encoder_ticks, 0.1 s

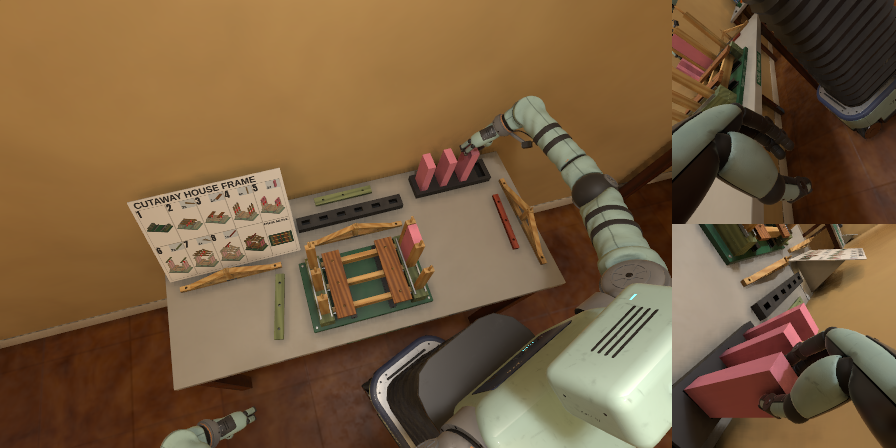R joints 44 53 -22 44 120 -87 -67, 556 -454 163, 19 -7 -98, 35 93 0, 20, tips 14 24 105, 18 57 106, 3 56 106. L joints 12 51 10 54 124 -127 -75, 320 533 65, 0 0 -100, 3 100 0, 31, tips 13 -17 105, 18 -61 106, 4 -61 105. Torso joints 323. Base. Camera 208 296 1175, 35 -23 -91, -58 -81 -2
2547,2655,1800,2553,3418,1057,1280,20,14,24,105,18,57,106,3,56,106,2185,2623,2163,2665,3459,604,1192,31,13,-17,105,18,-61,106,4,-61,105,323,0,0,2048

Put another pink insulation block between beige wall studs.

2557,2698,1804,2620,3442,1017,1360,6,14,39,100,18,51,105,4,51,105,2185,2623,2163,2665,3458,605,1192,31,13,-17,105,19,-62,106,4,-61,105,323,0,0,2048
